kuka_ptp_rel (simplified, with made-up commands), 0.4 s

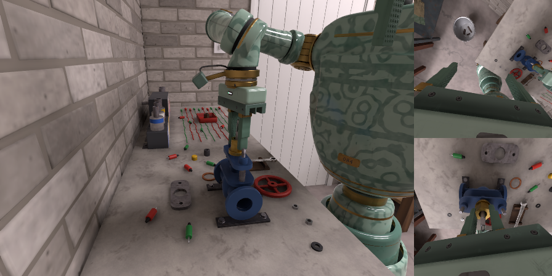R joints 116 21 -106 96 -105 94 -132, 496 -68 161, 0 0 -100, -8 -100 0, 27. L joints 133 39 -99 86 162 -131 95, 513 231 356, 0 0 -100, 0 -100 0, 110. Torso joints 269. Base. Camera 771 288 334, -45 -82 -35, -88 48 0

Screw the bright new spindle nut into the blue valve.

R: PTP_REL {A1 -2.49, A2 0.84, A3 3.24, A4 0.45, A5 -3.72, A6 2.73, A7 50.95}
R: GRIP(15.8)
